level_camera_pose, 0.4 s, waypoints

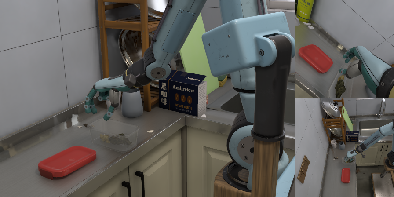R -156 456 1132, -32 94 7, -88 -33 34, 33, tips 12 26 125, 21 80 125, 4 68 126, -10 43 55, -22 42 51. Camera 582, -1 34 94, 100 3 0
R461614533468594507412467534033t500500500i500500500m500500500r500500500l500500500

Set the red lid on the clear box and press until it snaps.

R442617516470595511418469548033
